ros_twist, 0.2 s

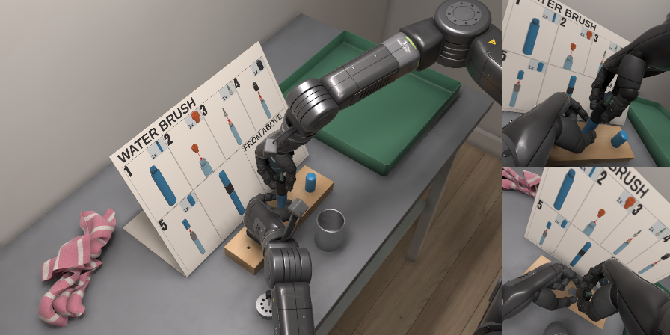R 503 -74 130, -30 7 -95, 95 -5 -31, 19, tips 15 30 124, 24 63 125, 6 65 125, -10 42 56, -22 41 51. L 501 -67 78, 9 -86 -50, -99 -10 0, 8, tips 17 -30 124, 17 -61 126, 6 -45 63, -10 -43 56, -22 -42 51. Camera 132 521 1008, 39 -52 -76, -82 -58 -2

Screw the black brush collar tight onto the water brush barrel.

right_twist: {linear: {x: 0.000, y: -0.008, z: -0.001}, angular: {x: -0.01, y: 0.00, z: -2.05}}
right_gripper: {position: 0.004}
right_thumb: {thumb_x: 0.000, thumb_y: 0.000, thumb_z: 0.000}
right_index: {index_x: 0.000, index_y: 0.000, index_z: 0.000}
right_middle: {middle_x: 0.000, middle_y: -0.005, middle_z: -0.005}
right_ring: {ring_x: 0.000, ring_y: 0.000, ring_z: 0.000}
right_little: {little_x: 0.000, little_y: 0.000, little_z: 0.000}
left_twist: {linear: {x: 0.000, y: 0.000, z: 0.000}, angular: {x: 0.00, y: 0.00, z: 0.00}}
left_gripper: {position: 0.000}
left_thumb: {thumb_x: 0.000, thumb_y: 0.000, thumb_z: 0.000}
left_index: {index_x: 0.000, index_y: 0.000, index_z: 0.000}
left_middle: {middle_x: 0.000, middle_y: 0.000, middle_z: 0.000}
left_ring: {ring_x: 0.000, ring_y: 0.000, ring_z: 0.000}
left_little: {little_x: 0.000, little_y: 0.000, little_z: 0.000}
